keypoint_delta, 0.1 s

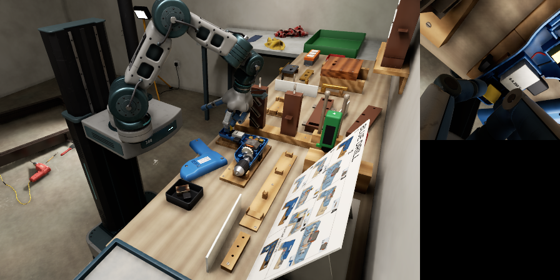R 59 546 925, -22 97 12, -51 -1 -86, 19, tips 0 -19 158, -24 0 99, 0 20 159, -124 0 138. Base. Camera 624, -2 55 83, 100 3 0

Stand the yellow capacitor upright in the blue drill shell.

R518507488469489515474489522t500501499i500500500m500498499r500500500 B500500500
